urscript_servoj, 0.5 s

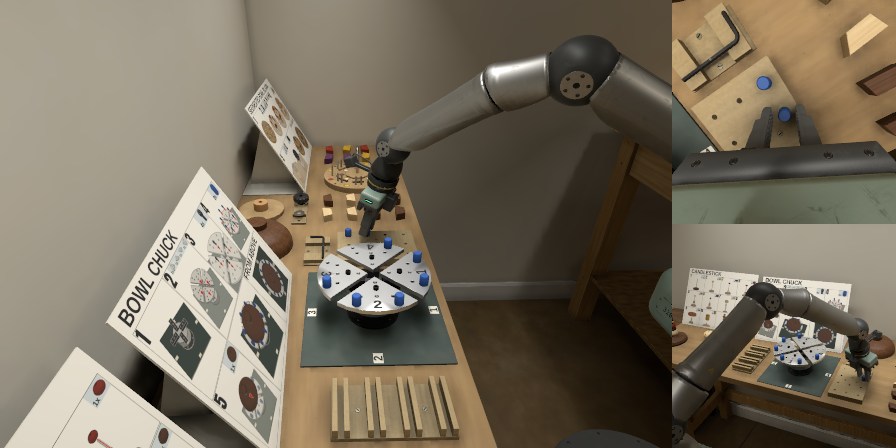R joints 19 55 -18 73 23 40 -16, 650 -340 38, 23 -12 -97, -46 -89 0, 28. Torso joints 497. Base. Camera 715 541 556, 1 -87 -50, -100 0 -2
servoj([0.3281, 0.9617, -0.3191, 1.2720, 0.4074, 0.7006, -0.2847])
rq_move(191)
set_torso([0.497])
set_base([0.000, 0.000, 0.0000])

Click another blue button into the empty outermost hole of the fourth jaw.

servoj([0.3270, 0.9711, -0.3193, 1.2739, 0.4105, 0.6889, -0.2774])
rq_move(255)
set_base([0.000, 0.000, 0.0001])
